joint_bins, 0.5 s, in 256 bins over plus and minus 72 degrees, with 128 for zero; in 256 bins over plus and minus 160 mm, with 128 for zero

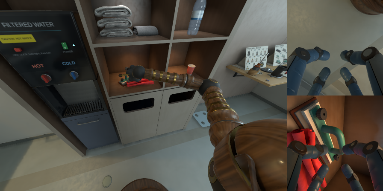R joints 44 83 -83 111 30 -75 116, 878 -159 1021, 87 -1 -49, 34 -71 62, 50, tips 0 -34 179, 35 0 179, 0 35 179, -36 1 179. L joints 37 75 99 140 -74 -96 -88, -8 593 776, 0 0 -100, 0 -100 0, 40, tips 0 30 179, 30 0 179, 0 -29 179, -30 0 179. Torso joints 171. Base. Head -17 40. Camera 116 -24 1426, 73 -23 -65, -30 -95 0

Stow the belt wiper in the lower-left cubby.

137 127 127 160 126 108 139 66 128 127 128 128 128 128 128 128 128 128 127 127 128 128 128 128 128 128 128 52 128 128 128 128 128 128 128 128 128 128 128 128 128 128 128 128 128 128
